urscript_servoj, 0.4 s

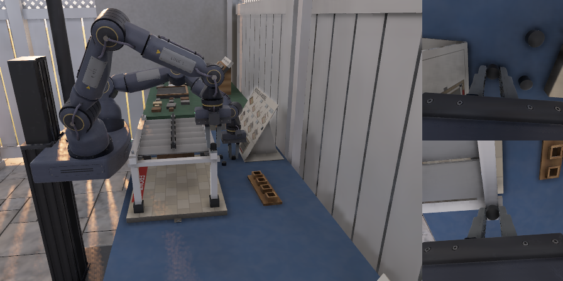R joints 12 29 4 87 -24 64 -89, 501 -325 1032, 0 0 -100, 100 2 0, 21. L joints 1 81 17 48 -44 60 -62, 639 100 798, 0 0 -100, -100 -1 0, 21. Torso joints 576. Base. Camera 401 -1339 1428, 9 93 -35, 99 -10 -2
servoj([0.2009, 0.4979, 0.0623, 1.5129, -0.4259, 1.1141, -1.5484]) # right
rq_move(207) # right
servoj([0.0127, 1.4095, 0.2916, 0.8424, -0.7603, 1.0528, -1.0865]) # left
rq_move(206) # left
set_torso([0.576])
set_base([0.000, 0.000, 0.0000])

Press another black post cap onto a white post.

servoj([0.1995, 0.4985, 0.0621, 1.5082, -0.4258, 1.1223, -1.5483]) # right
rq_move(168) # right
servoj([0.0127, 1.4126, 0.2914, 0.8398, -0.7603, 1.0528, -1.0873]) # left
rq_move(254) # left
set_base([0.000, 0.000, -0.0005])
